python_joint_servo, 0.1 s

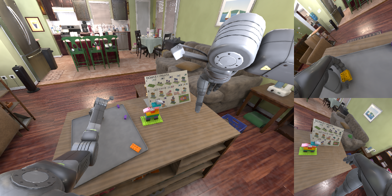R joints 114 18 -83 102 -101 96 -97, 437 7 427, 0 0 -100, 100 0 0, 96, tips 15 -12 123, 21 106 124, 4 106 125, -13 107 122, -28 104 102. L joints 31 27 20 61 -18 -76 53, 463 637 29, 0 0 -100, -14 -99 0, 32, tips 15 -23 125, 24 -69 125, 6 -70 125, -10 -40 66, -22 -39 59. Torso joints 374. Base. Camera 72 40 662, 73 35 -59, 43 -90 0
right.servo_j([1.996, 0.316, -1.444, 1.779, -1.767, 1.669, -1.701])
right.gripper.move(0.096)
right.move_thumb(0.015, -0.012, 0.123)
right.move_index(0.021, 0.106, 0.124)
right.move_middle(0.004, 0.106, 0.125)
right.move_ring(-0.013, 0.107, 0.122)
right.move_little(-0.028, 0.104, 0.102)
left.servo_j([0.536, 0.477, 0.352, 1.057, -0.316, -1.330, 0.929])
left.gripper.move(0.032)
left.move_thumb(0.015, -0.023, 0.125)
left.move_index(0.024, -0.069, 0.125)
left.move_middle(0.006, -0.070, 0.125)
left.move_ring(-0.010, -0.040, 0.066)
left.move_little(-0.022, -0.039, 0.059)
torso.move(0.374)
base.move(0.000, 0.000, 0.000)

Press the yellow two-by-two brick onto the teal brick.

left.servo_j([0.538, 0.477, 0.352, 1.060, -0.316, -1.334, 0.928])
left.gripper.move(0.024)
left.move_thumb(0.015, -0.028, 0.125)
left.move_index(0.024, -0.064, 0.125)
left.move_middle(0.006, -0.066, 0.125)
left.move_ring(-0.010, -0.041, 0.065)
left.move_little(-0.021, -0.039, 0.059)
